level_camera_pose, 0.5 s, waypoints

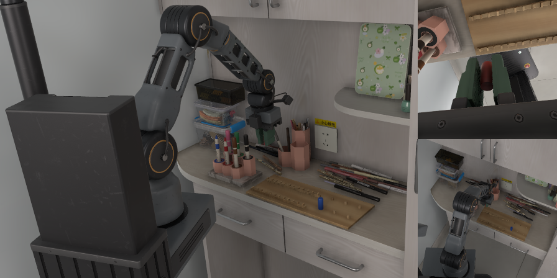R 107 604 1430, 5 100 5, 71 0 -70, 15. Base. Camera 776, -4 38 92, 99 11 0
R527651607505600505571500430015 B500500500

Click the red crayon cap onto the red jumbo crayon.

R501648630505600505571500430000
